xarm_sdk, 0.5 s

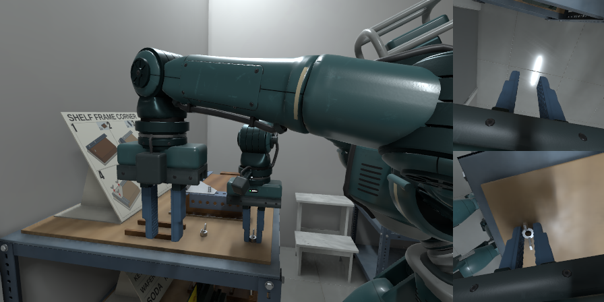R 378 151 871, -1 0 -100, 100 0 -1, 15. L 486 361 968, 0 0 -100, -100 0 0, 27. Base. Camera 337 688 1133, 19 -97 -15, -98 -19 2
right.set_servo_cartesian([378.2, 151.3, 871.2, -179.7, 0.0, 90.0])
right.set_gripper_position(115)
left.set_servo_cartesian([486.2, 361.1, 968.3, 179.9, 0.1, -90.1])
left.set_gripper_position(205)
base.move(0.0, 0.0, 0.0)

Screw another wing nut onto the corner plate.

right.set_servo_cartesian([381.8, 146.9, 941.0, -179.7, 0.0, 90.0])
right.set_gripper_position(54)
base.move(0.1, 0.0, 0.0)
